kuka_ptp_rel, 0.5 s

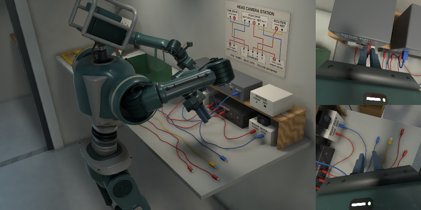R joints 106 25 -116 123 -103 97 -25, 390 -171 158, 29 -49 -82, -85 -52 0, 24. L joints 102 44 -107 99 -114 61 -116, 594 209 199, 57 0 -82, 0 -100 0, 11. Torso joints 482. Base. Camera -390 -1240 933, 40 79 -46, 86 -49 -9

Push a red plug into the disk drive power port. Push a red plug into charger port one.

R: PTP_REL {A1 -0.09, A2 0.01, A3 -0.07, A4 -0.35, A5 -0.06, A6 -0.15, A7 -0.35}
L: PTP_REL {A1 -0.65, A2 -1.67, A3 0.32, A4 -3.65, A5 1.10, A6 -0.84, A7 -2.00}
L: GRIP(0.0)
